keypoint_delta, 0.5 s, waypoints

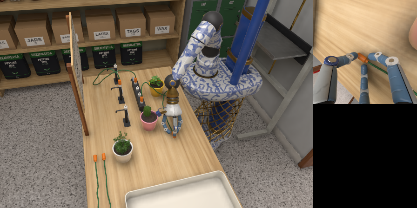R 128 935 732, 8 87 -49, -13 50 86, 30, tips 0 -28 146, 18 8 146, -19 8 146. Base. Camera 953, 3 71 70, 100 -5 0

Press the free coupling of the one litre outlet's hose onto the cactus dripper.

R500502500500497494499503505t500501500i495509502m506507503 B500500500
